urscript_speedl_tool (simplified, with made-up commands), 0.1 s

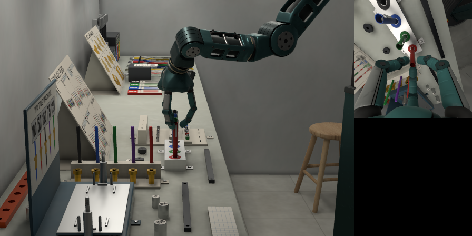R 0 428 1593, 1 100 -1, 52 -1 -86, 20, tips 0 -18 152, 16 9 152, -16 9 152. Base. Camera 564, 0 25 97, 100 -1 0

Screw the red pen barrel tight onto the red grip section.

speedl(in_tool([0.000, 0.000, 0.000, 0.02, 0.02, -2.21]), a=5)
rq_move(218)
set_thumb([0.000, 0.000, 0.000])
set_index([0.000, 0.000, 0.000])
set_middle([0.000, 0.000, 0.000])
set_base([0.000, 0.000, 0.00])
